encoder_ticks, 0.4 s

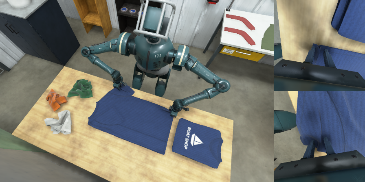R joints 55 70 -97 140 -129 74 -14, 235 -234 814, 0 2 -100, 100 0 0, 31. L joints 71 71 -104 123 67 -67 -34, 324 294 814, 0 -1 -100, 100 -2 0, 30. Torso joints 410. Base. Camera 765 163 1936, -43 -18 -88, -34 94 -3
2675,2839,947,3638,586,2893,1892,31,2858,2860,870,3449,2805,1280,1663,30,410,0,0,2048

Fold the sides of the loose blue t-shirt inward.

2679,2834,952,3623,595,2890,1882,18,2859,2851,873,3433,2814,1281,1654,19,410,0,0,2048
